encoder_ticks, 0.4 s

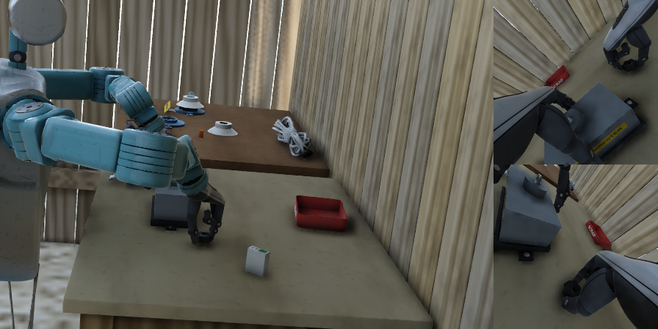R joints 118 71 -118 134 -125 53 -124, 458 -245 900, 0 0 -100, 95 32 0, 17, tips 15 24 124, 15 68 125, 7 45 63. L joints 100 14 -86 114 54 -86 79, 460 -48 950, 0 -1 -100, -93 37 0, 96, tips 15 11 123, 21 -104 125, 4 -105 125. Torso joints 234. Camera -271 -1765 1511, 46 85 -25, 89 -44 11
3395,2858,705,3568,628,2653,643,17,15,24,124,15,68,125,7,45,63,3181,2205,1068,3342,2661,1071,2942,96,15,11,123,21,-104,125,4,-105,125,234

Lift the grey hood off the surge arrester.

3395,2858,705,3568,628,2653,642,2,16,36,121,17,57,122,7,45,63,3176,2205,1064,3344,2654,1072,2946,73,15,-1,124,21,-94,125,4,-93,125,234
